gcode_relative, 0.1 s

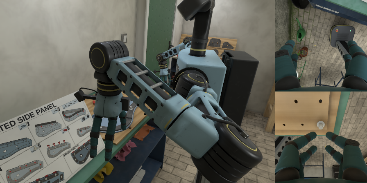R 195 -669 900, -25 7 -97, -27 -96 0, 19, tips 19 -18 131, 19 18 131, -19 18 131, -19 -18 131. L 272 409 1124, 0 0 -100, 0 -100 0, 112, tips 19 66 131, 19 -66 131, -19 -66 131, -19 66 131. Base. Camera 118 825 1444, 19 -90 -38, -97 -22 5

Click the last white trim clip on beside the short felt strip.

T1 G91 G1 X0.0 Y0.7 Z-6.5 A0.0 B0.0 C0.0 S19.6
